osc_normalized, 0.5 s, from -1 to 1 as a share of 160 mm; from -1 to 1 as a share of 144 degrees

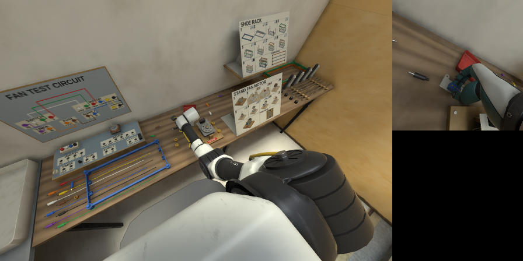R 583 -267 823, -1 1 -100, 94 -34 -1, 12, tips 15 34 124, 24 60 125, 6 60 125, -10 42 56, -22 42 51. Base. Head -29 55. Camera 54 -37 1553, 50 -28 -82, -49 -87 0

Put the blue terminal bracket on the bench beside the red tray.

[-0.001, -0.003, -0.007, 0.000, 0.000, 0.000, 0.60, -0.013, -0.145, 0.044, 0.011, 0.083, 0.024, 0.004, 0.080, 0.026, 0.001, -0.007, 0.001, 0.000, 0.000, 0.000, 0.000, 0.000, 0.000, 0.000, 0.000]
